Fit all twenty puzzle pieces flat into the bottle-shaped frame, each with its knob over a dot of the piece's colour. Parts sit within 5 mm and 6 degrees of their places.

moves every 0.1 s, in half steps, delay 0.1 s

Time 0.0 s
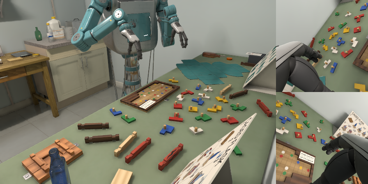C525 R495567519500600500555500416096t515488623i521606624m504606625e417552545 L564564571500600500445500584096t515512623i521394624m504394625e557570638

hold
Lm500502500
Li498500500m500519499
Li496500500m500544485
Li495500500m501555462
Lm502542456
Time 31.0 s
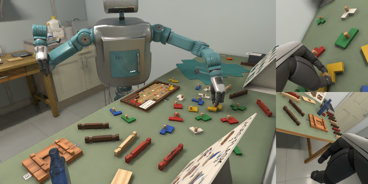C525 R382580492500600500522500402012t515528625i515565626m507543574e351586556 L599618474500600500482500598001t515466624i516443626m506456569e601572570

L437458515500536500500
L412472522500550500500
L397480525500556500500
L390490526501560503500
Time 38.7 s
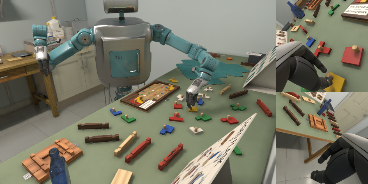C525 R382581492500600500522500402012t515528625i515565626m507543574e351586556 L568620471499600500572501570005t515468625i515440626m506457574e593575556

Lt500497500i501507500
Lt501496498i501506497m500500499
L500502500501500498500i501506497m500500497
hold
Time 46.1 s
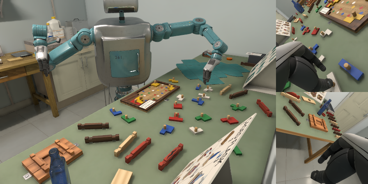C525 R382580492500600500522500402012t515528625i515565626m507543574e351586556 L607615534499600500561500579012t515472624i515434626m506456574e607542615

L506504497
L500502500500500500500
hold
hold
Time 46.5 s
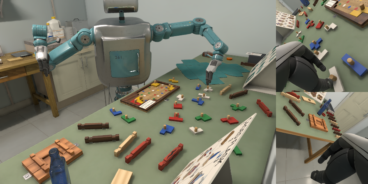C525 R382580492500600500522500402012t515528625i515565626m507543574e351586556 L609616534500600500556500583012t515472624i515434626m506456574e607543615

L497514501t500497500i500505499
L497528501t500495500i501507499
L500530500i501506500
L500524500t500496500i500504500
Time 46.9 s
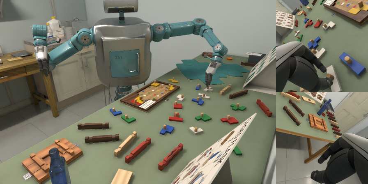C525 R382580492500600500521500402012t515528625i515565626m507543574e351586556 L609620534500600500557500582006t515469624i516439625m506456574e607543614

L500514500t500496500i500504500
Lt500496500i500505500
Lt500499500i500501500
Lt500497499i501504499m500500498
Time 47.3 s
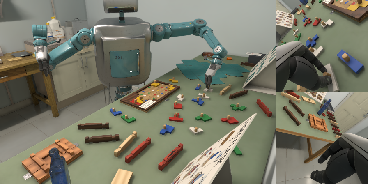C525 R382580492500600500521500402012t515528625i515565626m507543574e351586556 L609622534500600500557500582002t515466625i516442626m506456574e607545614

Li501504498m500500497
Lt500495499i501506499m500500497
L500496500m500500497
L500472500m500500497
L496446500500502500500
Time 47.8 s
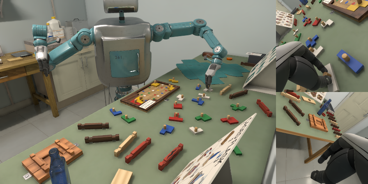C525 R382580492500600500522500402012t515528625i515565626m507543574e351586556 L609622534500600500557500582001t515466625i516443626m506456571e607544614

L469444506500518500500
L441458516500536500500
L415474522500550500500
L401482526500558500500
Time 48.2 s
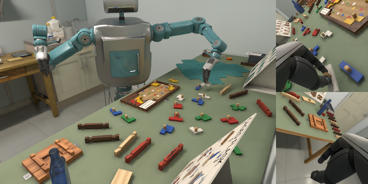C525 R382580492500600500521500402012t515528625i515565626m507543574e351586556 L603612535500600500567500574001t515466625i516443626m506456569e606541616

L395490529502564501500
L393494528501564503500
L393498528501564503500
L392500530500564500500
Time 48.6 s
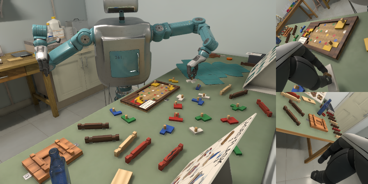C525 R382580492500600500521500402012t515528625i515565626m507543574e351586556 L581609541500600500592500538001t515466625i516443626m506456569e607542615

L392502530500564500500
L395502529502564501500
L398504528502562501500
L401506526501558503500
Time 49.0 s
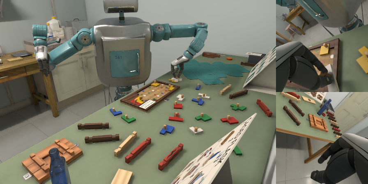C525 R382580492500600500521500402012t515528625i515565626m507543574e351586556 L558609547501600500600499491001t515466625i516443626m506456569e609550606

L420512520501548503500
L442514514500536500500t501495499m500500499
L470510509500518500500
L489502503
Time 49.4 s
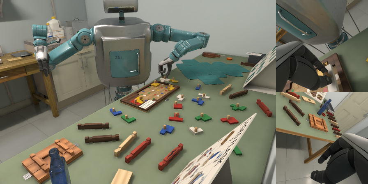C525 R382580492500600500521500402012t515528625i515565626m507543574e351586556 L541611552500600500590500457001t515466625i516443626m506456569e608563591

hold
hold
hold
L500506500
L500510500500498500500
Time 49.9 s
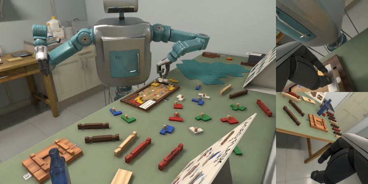C525 R382580492500600500522500402012t515528625i515565626m507543574e351586556 L540612552500600500589500455001t515466625i516443626m506456568e607564590

L498512499498498499500
L498512499498496499500
L497512501
L499512502499498497500
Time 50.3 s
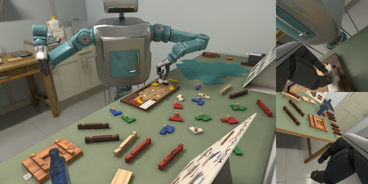C525 R382580492500600500521500402012t515528625i515565626m507543574e351586556 L540614552500600499590499456001t515466625i516443626m506456568e607565590

L500512500
L500510500500500500500
L500510500
L500512500
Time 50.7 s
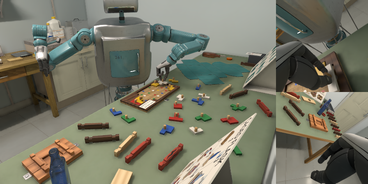C525 R382580492500600500521500402012t515528625i515565626m507543574e351586556 L540617552501600499590498457001t515466625i516443626m506456568e607566590

L500512500
L499510502
L498510504
hold
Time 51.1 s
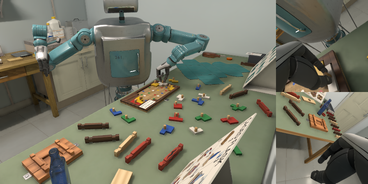C525 R382580492500600500522500402012t515528625i515565626m507543574e351586556 L540619552501600499590499457001t515466625i516443626m506456568e607566591

L499504502
hold
hold
Lt502495498
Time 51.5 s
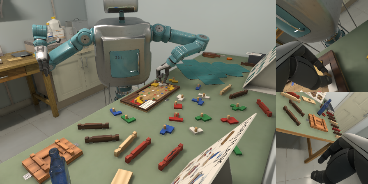C525 R382580492500600500521500402012t515528625i515565626m507543574e351586556 L539620553501600499590499457001t515466625i516443626m506456568e607567591

Lt501498499i500502499
Lt499500500i500499500
Lt499501500
Lt500502500i500498500
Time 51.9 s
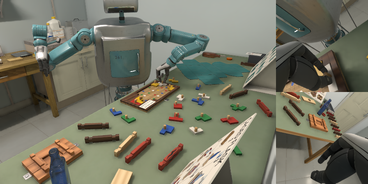C525 R382580492500600500522500402012t515528625i515565626m507543574e351586556 L539620553501600499590499457003t515467625i516442626m506456568e607567591

Lt500502500i500498500
Lt500503500i499496500
Lt500506500i499492500m500500502
Lt500504500
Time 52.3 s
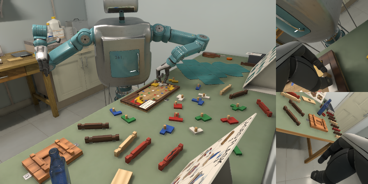C525 R382580492500600500521500402012t515528625i515565626m507543574e351586556 L539620553501600499590499457007t515470625i516439626m506456568e607567591

Li500496499m500500502
Lm500500502
Lt500499500m500500502
Lm500500502
L500486500m500500502
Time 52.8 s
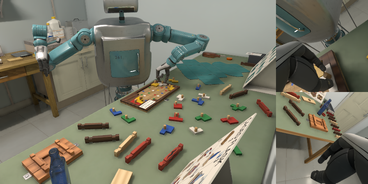C525 R382580492500600500521500402012t515528625i515565626m507543574e351586556 L539620553501600499590499457013t515473625i516434625m507456571e607567591

L500462500
L514458483500496500500m500500502
L535470458500490500500
L552484435500486500500e501490489
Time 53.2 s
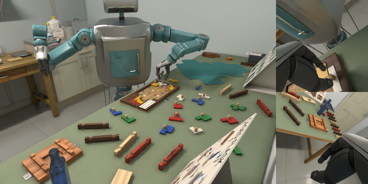C525 R382580492500600500521500402012t515528625i515565626m507543574e351586556 L540614552501600499591498458012t515472625i516434625m507456573e607565591

L561492419500482500500e498496478
L566498413500480500500
L567500411500482500500
L567500411500482500500
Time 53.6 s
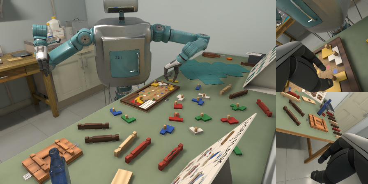C525 R382580492500600500521500402012t515528625i515565626m507543574e351586556 L552612536501600499595499469012t515472625i516434625m507456574e607564587

L567500411500480500500
L570500411500480500500
L570502411498482499500
L567506411498482499500
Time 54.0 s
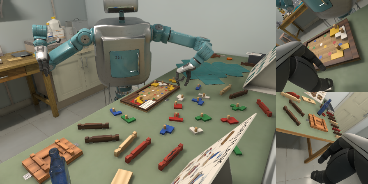C525 R382580492500600500521500402012t515528625i515565626m507543574e351586556 L567612517499600500599501483012t515472625i516434625m507456574e605568577

L563512414499482497500
L554516427499484497500e475498438
L542520445499488497500
L526516466499492497500
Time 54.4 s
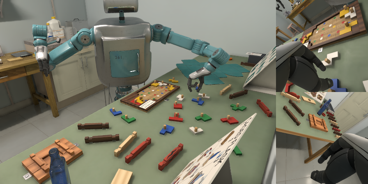C525 R382581492500600500521500402012t515528625i515565626m507543574e351586556 L580614500499600500600501495012t515472625i516434625m507456574e599569564

L510510485
hold
hold
L500502500t500498499i500499500
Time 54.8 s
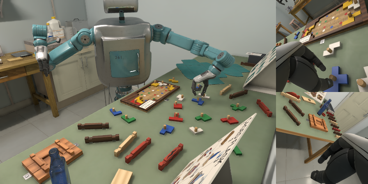C525 R382580492500600500521500402012t515528625i515565626m507543574e351586556 L583616495500600500600500499012t515472625i516434625m507456574e597569560

L500514500t500493499i500504500
L500528500t500494500
L500530500t500496500
L500524500t500497500i500504500
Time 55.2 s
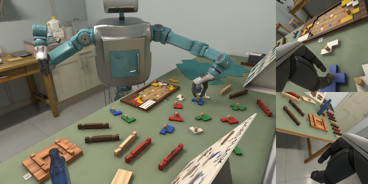C525 R382580492500600500521500402012t515528625i515565626m507543574e351586556 L584620495500600500600500499005t515467624i516437625m507456574e597570560

L500514500t500496500i500504500
Li500504500
Lt500499500i500501500
Lt500497499i501504499m500500499
Lm500500497
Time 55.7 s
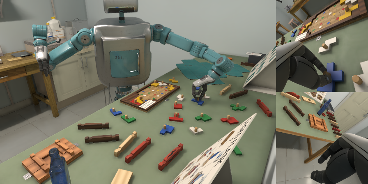C525 R382580492500600500521500402012t515528625i515565626m507543574e351586556 L584622495500600500600500499001t515464625i515440626m507456574e596571560

Lt500495499i501505499
L500496500m500500497
L500472500m500500497
L496446500500498500500m500500497
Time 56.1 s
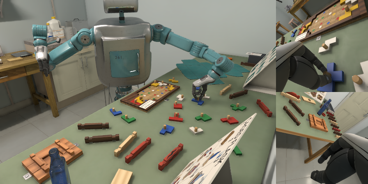C525 R382580492500600500521500402012t515528625i515565626m507543574e351586556 L584622495500600500600500499001t515464625i516441626m507456571e596571560

L470444501500482500500
L437458502500462500500
L411474504500446500500e527496554
L397482505500438500500e524494552
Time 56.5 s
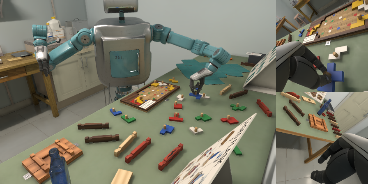C525 R382580492500600500522500402012t515528625i515565626m507543574e351586556 L577612495501600500599499512001t515464625i516441626m507456569e599569564

L389490507499434502500e516496541
L387496506499432502500e509500525
L385500505499432502500e501504503
L385500505499432502500
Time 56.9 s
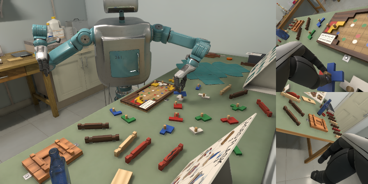C525 R382580492500600500521500402012t515528625i515565626m507543574e351586556 L555609496502600500583498556001t515464625i516441626m507456569e603568572

L385500505498432504500
L385500505498432504500
L389504503499432502500
L396506502499436502500
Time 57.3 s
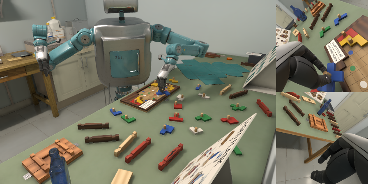C525 R382580492500600500521500402012t515528625i515565626m507543574e351586556 L531609498501600501547499588001t515464625i516441626m507456569e598573564

L417510502499448502500
L440512501499462502500
L468510500500478500500
L488504500500492500500
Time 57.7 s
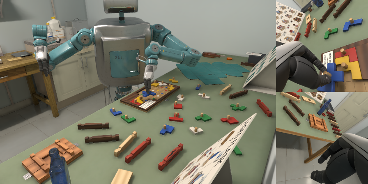C525 R382580492500600500521500402012t515528625i515565626m507543574e351586556 L512611498500600500511500599001t515464625i516441626m507456569e582581548

L500500500
hold
Lt501496499
hold
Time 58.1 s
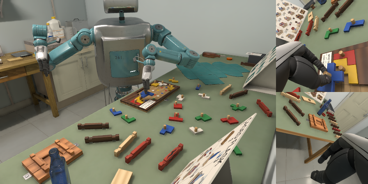C525 R382580492500600500522500402012t515528625i515565626m507543574e351586556 L511612498500600500507500600001t515464625i516441626m507456569e580582546

L500508500
L502520501497496501500
L502526501496496500500
L501524503
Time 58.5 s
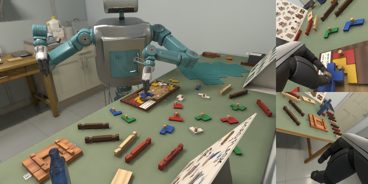C525 R382580492500600500521500402012t515528625i515565626m507543574e351586556 L511614498500600500506500600001t516464625i516441626m507456569e580583547

L502516501
hold
L500502500
hold
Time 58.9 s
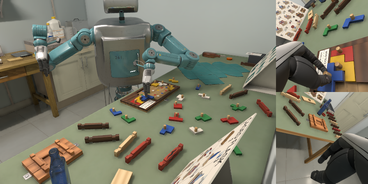C525 R382580492500600500521500402012t515528625i515565626m507543574e351586556 L511617498500600498505502600001t516464625i516441626m507456569e580585549

hold
hold
L500502500500502500500
L500504500
L500508500502502501500
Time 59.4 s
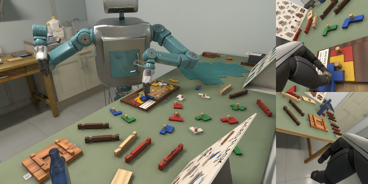C525 R382580492500600500521500402012t515528625i515565626m507543574e351586556 L511618498500600498506502600001t516464625i516441626m507456569e580585549

L500510500
L499510497
L499508497
L499506497
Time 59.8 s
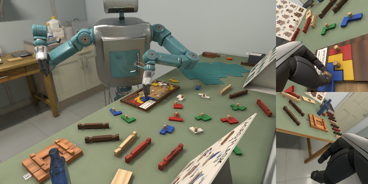C525 R382580492500600500521500402012t515528625i515565626m507543574e351586556 L511619498500600499507501600001t516464625i516441626m507456569e581586549

hold
hold
Lt501497499i500503499
Lt500499500i500501500
